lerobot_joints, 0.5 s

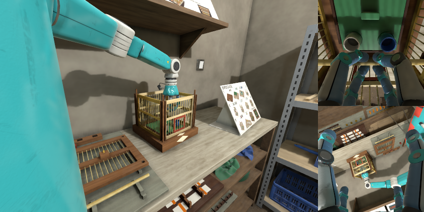R joints 61 63 -20 109 124 -97 -49, 368 -203 435, -15 62 -77, -39 68 62, 126, tips 0 -73 123, 72 0 123, 0 72 123, -72 0 123. L joints 76 65 -96 47 -67 71 43, 541 557 157, 2 -1 -100, 64 77 0, 13, tips 0 13 123, 14 0 122, 0 -13 123, -13 0 123. Torso joints 514. Base. Head 55 16. Camera 130 76 355, 55 79 -28, 82 -57 0
{"right_j1.pos": 61.4, "right_j2.pos": 62.7, "right_j3.pos": -20.2, "right_j4.pos": 108.9, "right_j5.pos": 124.0, "right_j6.pos": -96.6, "right_j7.pos": -48.6, "right_grip.pos": 100, "right_thumb_x.pos": 0.0, "right_thumb_y.pos": -72.6, "right_thumb_z.pos": 123.2, "right_index_x.pos": 72.4, "right_index_y.pos": 0.0, "right_index_z.pos": 123.3, "right_middle_x.pos": 0.0, "right_middle_y.pos": 72.4, "right_middle_z.pos": 123.3, "right_ring_x.pos": -72.4, "right_ring_y.pos": 0.0, "right_ring_z.pos": 123.3, "left_j1.pos": 75.5, "left_j2.pos": 65.2, "left_j3.pos": -95.8, "left_j4.pos": 47.0, "left_j5.pos": -66.8, "left_j6.pos": 71.0, "left_j7.pos": 43.4, "left_grip.pos": 10, "left_thumb_x.pos": 0.0, "left_thumb_y.pos": 13.2, "left_thumb_z.pos": 122.8, "left_index_x.pos": 14.0, "left_index_y.pos": 0.0, "left_index_z.pos": 122.3, "left_middle_x.pos": 0.0, "left_middle_y.pos": -13.0, "left_middle_z.pos": 123.4, "left_ring_x.pos": -13.2, "left_ring_y.pos": 0.0, "left_ring_z.pos": 123.1, "t1.pos": 514.2, "forward.pos": 0.0, "left.pos": 0.0, "turn_left.pos": 0.0, "pan.pos": 55.0, "tilt.pos": 16.1}

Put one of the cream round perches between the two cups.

{"right_j1.pos": 61.5, "right_j2.pos": 62.6, "right_j3.pos": -20.2, "right_j4.pos": 108.9, "right_j5.pos": 123.9, "right_j6.pos": -96.6, "right_j7.pos": -48.6, "right_grip.pos": 100, "right_thumb_x.pos": 0.0, "right_thumb_y.pos": -72.5, "right_thumb_z.pos": 123.2, "right_index_x.pos": 72.3, "right_index_y.pos": 0.0, "right_index_z.pos": 123.3, "right_middle_x.pos": 0.0, "right_middle_y.pos": 72.3, "right_middle_z.pos": 123.3, "right_ring_x.pos": -72.3, "right_ring_y.pos": 0.0, "right_ring_z.pos": 123.3, "left_j1.pos": 74.9, "left_j2.pos": 64.5, "left_j3.pos": -95.7, "left_j4.pos": 46.0, "left_j5.pos": -66.7, "left_j6.pos": 70.6, "left_j7.pos": 42.9, "left_grip.pos": 0, "left_thumb_x.pos": 0.0, "left_thumb_y.pos": 7.4, "left_thumb_z.pos": 119.9, "left_index_x.pos": 6.8, "left_index_y.pos": 3.0, "left_index_z.pos": 119.1, "left_middle_x.pos": 0.0, "left_middle_y.pos": -4.9, "left_middle_z.pos": 119.9, "left_ring_x.pos": -6.1, "left_ring_y.pos": 3.0, "left_ring_z.pos": 120.0, "t1.pos": 514.2, "forward.pos": 0.2, "left.pos": 0.0, "turn_left.pos": 0.0, "pan.pos": 55.0, "tilt.pos": 16.1}
